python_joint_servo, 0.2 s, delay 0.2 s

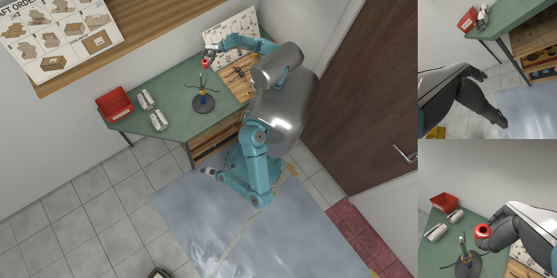R joints 43 30 -30 128 33 -100 84, 469 -129 1188, 15 52 -84, 92 -38 -7, 20, tips 16 23 124, 15 70 125, 7 45 63. L joints -46 40 -5 108 -5 -22 44, 189 360 800, 0 0 -100, -100 0 0, 96, tips 15 12 123, 21 -106 124, 4 -106 125. Torso joints 456. Base. Camera -52 740 2586, 19 -31 -93, -89 -46 -3
right.servo_j([0.742, 0.531, -0.530, 2.233, 0.583, -1.738, 1.462])
right.gripper.move(0.020)
right.move_thumb(0.016, 0.023, 0.124)
right.move_index(0.015, 0.070, 0.125)
right.move_middle(0.007, 0.045, 0.063)
left.servo_j([-0.795, 0.691, -0.090, 1.884, -0.083, -0.388, 0.772])
left.gripper.move(0.096)
left.move_thumb(0.015, 0.012, 0.123)
left.move_index(0.021, -0.106, 0.124)
left.move_middle(0.004, -0.106, 0.125)
torso.move(0.456)
base.move(0.000, 0.000, 0.000)

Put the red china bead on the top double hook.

right.servo_j([0.833, 0.422, -0.635, 2.184, 0.534, -1.712, 1.398])
right.gripper.move(0.004)
right.move_thumb(0.017, 0.035, 0.122)
right.move_index(0.017, 0.057, 0.122)
left.servo_j([-0.795, 0.691, -0.090, 1.884, -0.083, -0.386, 0.772])
